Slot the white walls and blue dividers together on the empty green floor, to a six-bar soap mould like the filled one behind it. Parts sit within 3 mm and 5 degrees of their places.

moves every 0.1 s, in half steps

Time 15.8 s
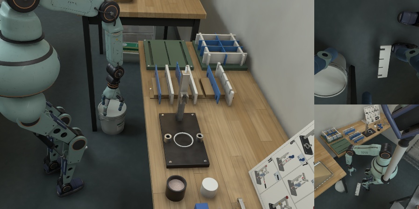C540 R447791582486599490403484480101t500442646i550530647m449529647e447643581

R495500506500498500500 B500499496
R494500509 B500499494
R493500510500496500500 B500498492
R491500512500496500500 B499498490
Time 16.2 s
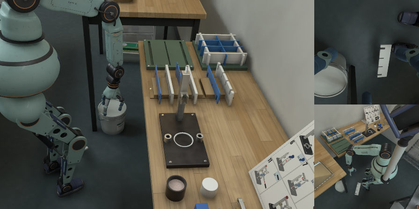C540 R447791582486599490403485480101t500442646i550530647m449529647e447643581

R489500516500496500500 B499498489
R488500517500494500500 B499497488
R487500520500494500500 B500497486
R486500521500494500500 B500497484
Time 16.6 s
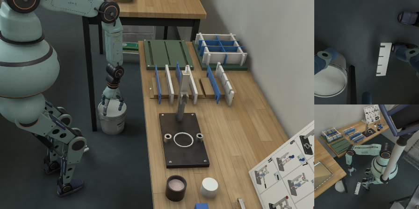C540 R447791582486599490403485480101t500442646i550530647m449529647e447643581

R484500522500494500500 B499496483
R484500525500492500500 B499496482
R484500525500492500500 B499496481
R482500526500492500500 B499496480
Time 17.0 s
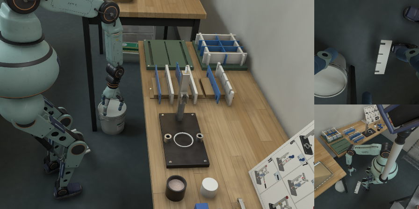C540 R447791582487599489403485480101t500442646i550530647m449529647e447643580

R480500527500492500500 B499495479
R479500528501492502500 B499495478
R480500530501490502500 B499495477
R478500531500490500500 B499495477
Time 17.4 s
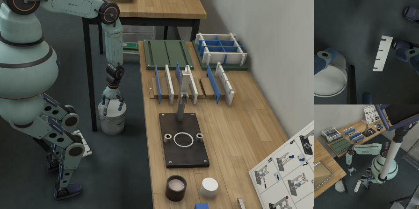C540 R447791582486598490403484479101t500442646i550530647m449529647e447643578

R478500531500492500500 B499495477
R476500531500490500500 B499495476
R476500531500490500500 B499495475
R478500531500490500500 B499495475
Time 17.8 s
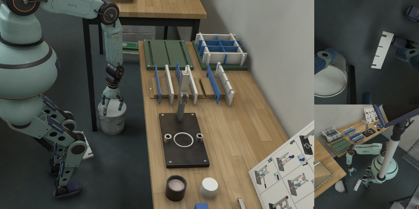C540 R447791583486598489403484479101t500442646i550530647m449529647e447644577

R477500532500490500500 B499495475
R478500531500490500500 B499494476
R478500531500490500500 B499494477
R477500530501492502500 B499495477
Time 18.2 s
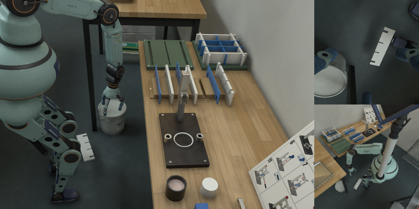C540 R447791582486598489403484479101t500442646i550530647m449529647e446644576

R477500530501492502500 B499495477
R479500528500492500500 B499495478
R480500527500492500500 B499496478
R482500526500492500500 B499496479
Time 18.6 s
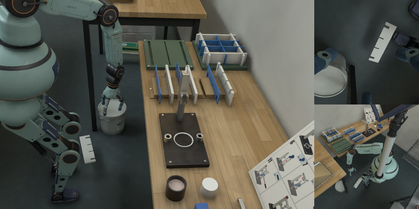C540 R447791582486598490403484480101t500442646i550530647m449529647e446644575

R482500526500492500500 B499496480
R484500525500492500500 B499496482
R485500524500492500500 B499496483
R486500521500494500500 B499496484
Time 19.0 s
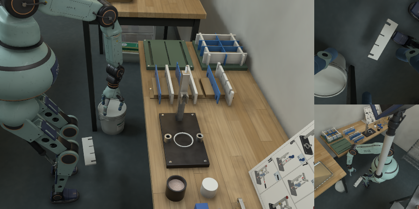C540 R447791583486598489403484479101t500442646i550530647m449529647e446644574

R486500518500494500500 B499497485
R488500517 B500497486
R489500516500496500500 B500497488
R491500514500496500500 B500498490
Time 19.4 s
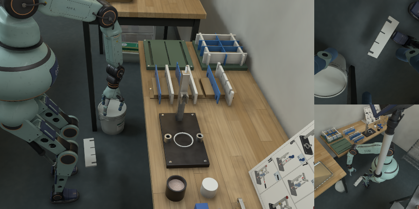C540 R448791582486598489403484480101t500442646i550530647m449529647e445645572

R493500510500496500500 B499498492
R494500509 B499499493
R495500506500498500500 B500499495
R496500505 B500499496
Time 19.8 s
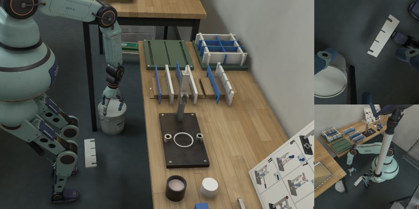C540 R447791582486598489403484480101t500442646i550530647m449529647e445645572

hold
hold
hold
R497504500
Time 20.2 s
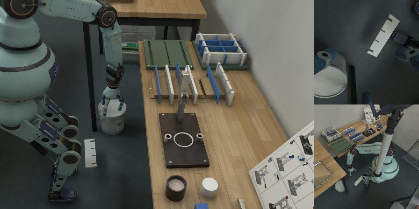C540 R447791582486598489403484480101t500442646i550530647m449529647e445645572

R494514499e496514498
R494528499e495528496
R496538498e495540494
R500544500e494548492
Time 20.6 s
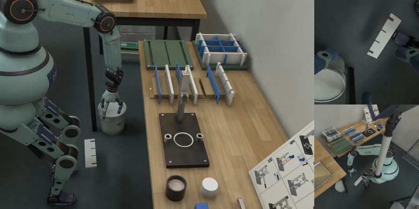C540 R446798582486598489403484480101t500442646i550530647m449529647e444651571

R504540502500500500500e495542494
R502542499e496542495
R503540500e498542494
R503538500e498540497
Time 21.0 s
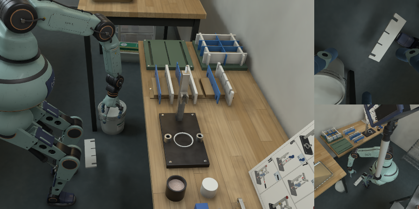C540 R446807582486598489403484480101t500442646i550530647m449529647e443661570

R503538500e498538497
R501536502e499536498
R501538502e499538498
R500540500e500542497
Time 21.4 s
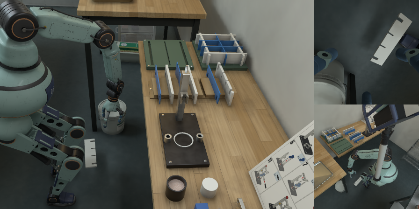C540 R447815582486598489403484480101t500442646i550530647m449529647e442669569

R502540499e500542497
R503540500e500540497
R500542500e502542499
R500544500e502544499
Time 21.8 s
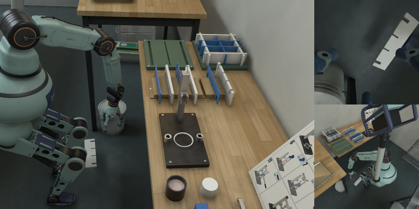C540 R447824582486598489403484480101t500442646i550530647m449529647e443678569

R500540500e504540499
R500538500e506538501
R502534499e510532503
R503524500e514522505
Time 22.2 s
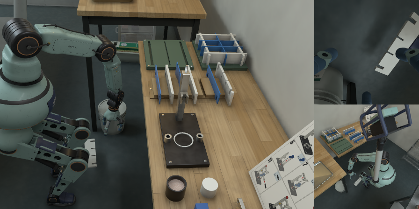C540 R447832582486598489403484480101t500442646i550530647m449529647e444687569

R503512500
hold
hold
hold
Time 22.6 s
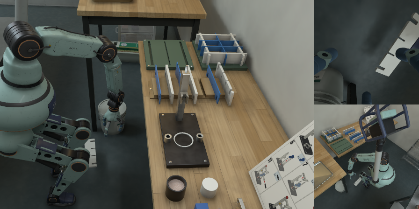C540 R447833582486598489403484480101t500442646i550530647m449529647e445688569

hold
R496502501
R476512495503500498500
R457522489504500495500
R445528486505500494500
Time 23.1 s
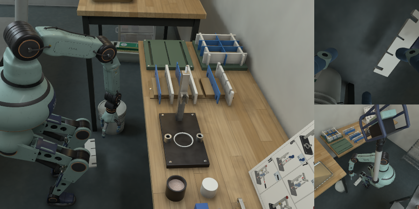C540 R443835581488599490403486480101t500442646i550530647m449529647e444689570

R439528485505500494500
R442524486
R454520489503502498500
R460518490503502498500
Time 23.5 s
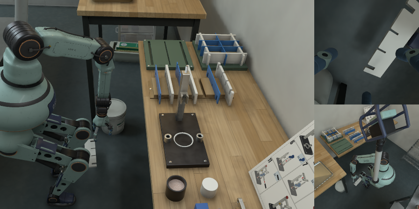C540 R432841578492599493402491480101t500442646i550530647m449529647e440693572

R462518489503500498500
R460522487504500495500
R458524487504500495500
R455528486504500495500
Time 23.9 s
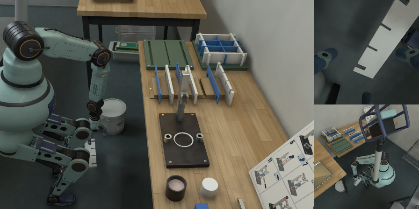C540 R424845576495600495402494480101t500442646i550530647m449529647e436697573

R451538484505500494500
R456544485505502494500
R462542486505502494500
R474532489504500495500
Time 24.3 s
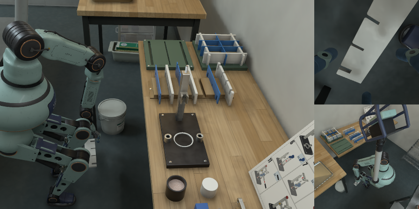C540 R414854573499600499402499480101t500442646i550530647m449529647e429706572

R488516494
hold
hold
R504516502501500504500t500497500i503501500m498501500
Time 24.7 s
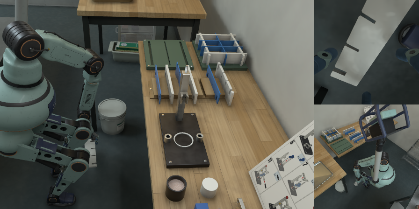C540 R413856572500600500402500480101t500442646i550530647m449529647e428708571

R507530502499500508500
R506532501
R503528500
R500520500
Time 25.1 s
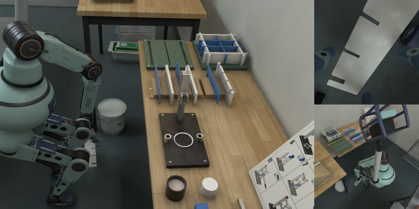C540 R414862572497600499402496480106t500439647i553530647m447530647e425714567

R500512500
R501506502
hold
hold
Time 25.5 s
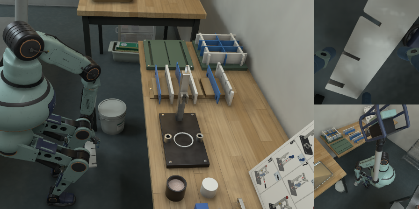C540 R414864572497600499402497480106t500439647i553530647m447530647e424715566

hold
Rt500507500i496498500m503498500
hold
Ri496498500m504498500
Rt500501500i496498500m504498500
Ri496498500m504498500
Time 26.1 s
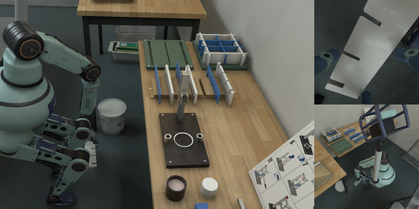C540 R414864572497600499402497480095t500445647i549528647m451528647e424715566

Rt500496500i496498500m504498500
Ri496498500m504498500
Ri496497500m504498500
Ri496497500m504498500
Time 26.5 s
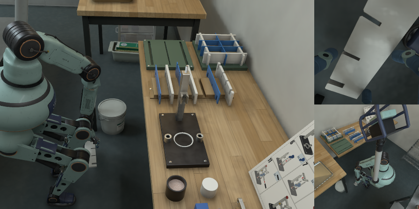C540 R414864572497600499402497480091t500442647i544526647m456526647e424715566

Ri496497500m504497500
Ri496498500m504497500
Ri496498500m504497500
R500502500i496498500m504497500
Ri496497500m504497500
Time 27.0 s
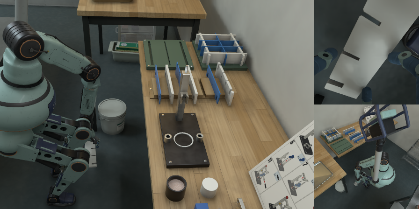C540 R413864572497600499402496480084t500441647i539523647m460523647e424715566

Ri496497500m504497500
R500500500i496497500m505497500
Ri496497500m505497500
Ri495497500m505497500
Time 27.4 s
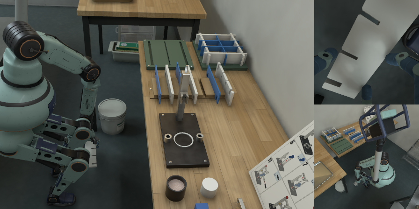C540 R413864572497600499402496480077t500441647i535521647m465520647e424715566

Rm505497499
R500498500i495497499m505497499
R500496500i495496499m505497499
R500494500m504497500
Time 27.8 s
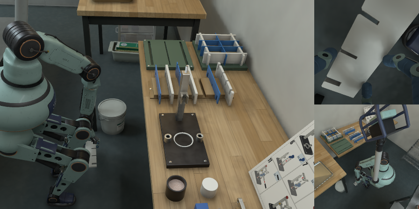C540 R413863572497600499402496480070t500441646i530518646m470518646e424715567

R500494500i496497500m504497500
R501490502m504498500
R500486500i496497500m504498500
R502482499i496497500m504498500
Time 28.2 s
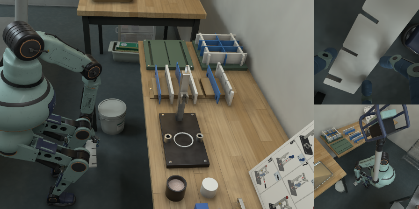C540 R414861573497600499402497480063t500441646i527516646m475515646e426713568

R499482498i496498500m504498500
R500488500i496498500m504497500
Ri496498500m504497500
Ri496498500m504498500
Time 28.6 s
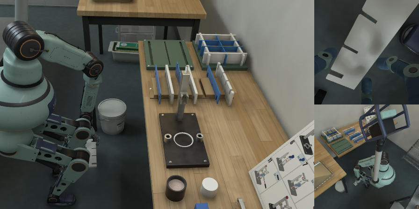C540 R413859573497600499402497480056t500441647i522513646m480512646e427710569

Ri496497500m504498500
Ri496497500m504498500
Ri496497500m504498500
Ri496498500m504497500
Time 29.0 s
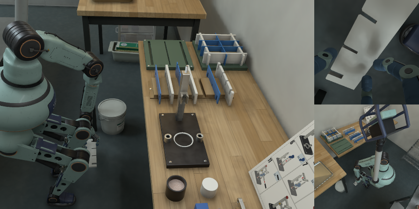C540 R413859572497600499402497480049t500441646i517510647m484509646e427710569

R500498500i496498500m504497500
Ri496498500m504497500
R500500500i496498500m504498500
Ri496498500m504498500
